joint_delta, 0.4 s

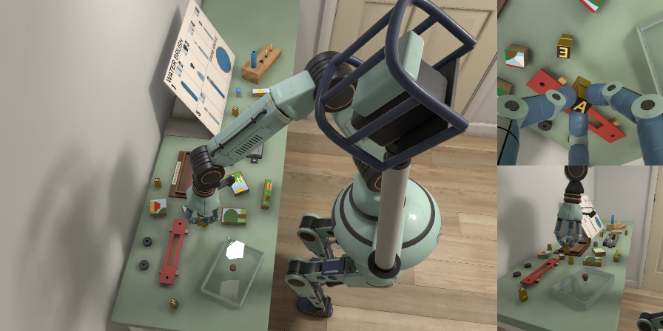R joints -32 14 106 -9 43 -78, 404 253 104, 13 7 -99, -42 91 1, 12, tips 0 -12 146, 13 6 146, -13 6 146. Torso joints 187. Base. Camera 90 792 1243, 17 -54 -82, -95 -30 0

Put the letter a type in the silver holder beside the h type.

R565372666475329758488t500506497i487497494m513495494 B500500500
